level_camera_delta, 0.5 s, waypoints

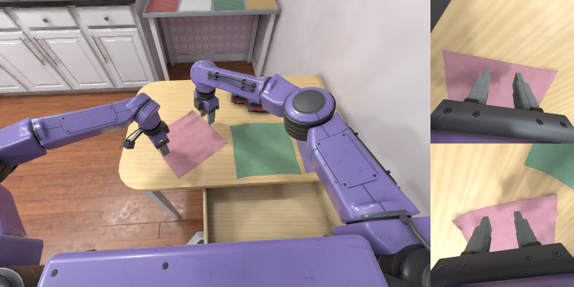R -33 568 485, 0 100 0, 62 -1 -78, 42. L -202 580 344, 0 100 0, -63 0 78, 41. Base. Head -3 58. Camera 1434, 0 85 53, 100 0 0

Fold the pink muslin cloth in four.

R492554495500498500500 L501541501500498500500
